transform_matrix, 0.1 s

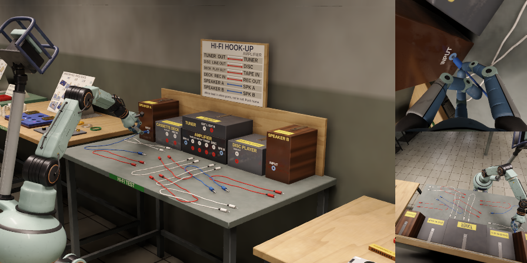R 697 270 64, 71 0 -70, -70 0 -71, 15, tips 0 28 100, 10 4 145, -6 4 142. Base. Camera -936 -1949 745, 66 71 -24, 73 -68 0
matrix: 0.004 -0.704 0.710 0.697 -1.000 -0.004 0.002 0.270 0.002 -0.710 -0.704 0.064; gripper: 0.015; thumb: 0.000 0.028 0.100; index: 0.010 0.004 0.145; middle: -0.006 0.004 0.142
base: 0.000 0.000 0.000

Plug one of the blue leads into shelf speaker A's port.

matrix: 0.003 -0.703 0.711 0.712 -1.000 -0.003 0.002 0.269 0.001 -0.711 -0.703 0.067; gripper: 0.001; index: -0.004 -0.001 0.137; middle: 0.006 -0.005 0.134
base: 0.000 0.000 -0.001
